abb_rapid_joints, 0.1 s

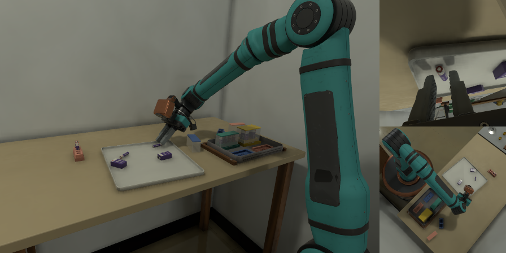R joints -13 11 113 48 72 -120, 632 292 28, -25 67 -70, -94 -35 0, 19. Camera -243 541 367, 88 -37 -29, -37 -93 6
MoveAbsJ [-12.7,11.2,112.7,48.5,72.0,-120.1], vmax, fine, tool0;
g_MoveTo 19.0;

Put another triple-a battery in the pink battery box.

MoveAbsJ [-12.5,11.3,112.8,48.4,71.9,-120.4], vmax, fine, tool0;
